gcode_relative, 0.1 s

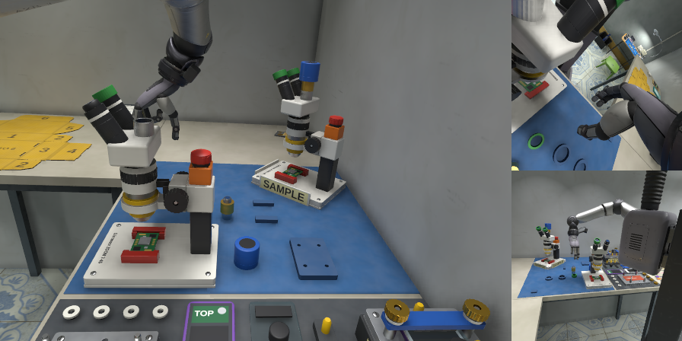R 434 -14 185, 12 -11 -99, -80 58 -16, 48, tips 12 9 104, 20 70 105, 5 70 105, -8 34 55. Base. Camera 163 -614 413, 61 68 -42, 76 -64 7

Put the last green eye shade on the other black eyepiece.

G91 G1 X12.8 Y-10.9 Z-24.5 A1.4 B1.5 C0.0 S48.6
